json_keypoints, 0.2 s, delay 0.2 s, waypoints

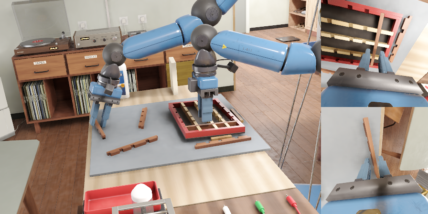R 736 -263 29, 37 1 -93, 93 2 37, 25. L 455 -54 67, 4 1 -100, 18 98 2, 27. Base. Camera 884 856 499, -29 -88 -37, -94 34 -8
{"right": {"points": [690.8, -264.0, 140.4, 714.4, -263.3, 20.5, 756.6, -262.4, 37.5]}, "left": {"points": [449.7, -55.5, 186.6, 458.8, -31.0, 67.1, 450.3, -77.1, 66.2]}, "base": [0.0, 0.0, 0.000]}

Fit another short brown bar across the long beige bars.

{"right": {"points": [690.5, -263.7, 140.1, 726.0, -262.8, 25.1, 744.6, -262.4, 32.6]}, "left": {"points": [449.5, -56.4, 186.8, 459.1, -31.0, 67.6, 450.7, -77.1, 66.3]}, "base": [0.1, 0.1, 0.000]}
